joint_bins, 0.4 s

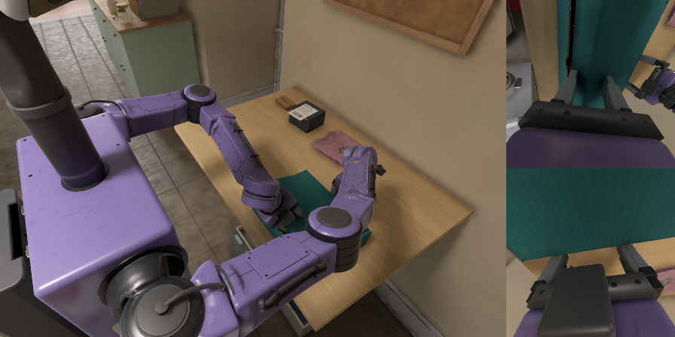R joints 84 7 73 43 72 84 13, 654 -95 60, 7 0 -100, 3 100 0, 94. L joints 82 10 82 107 17 105 156, 442 -66 123, 49 -2 -87, 87 -3 49, 49. Torso joints 839. Base. Camera 97 -404 795, 39 59 -71, 83 -55 0

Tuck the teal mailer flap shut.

128 128 128 128 128 128 128 254 127 126 119 131 114 128 137 132 128 128 128 128
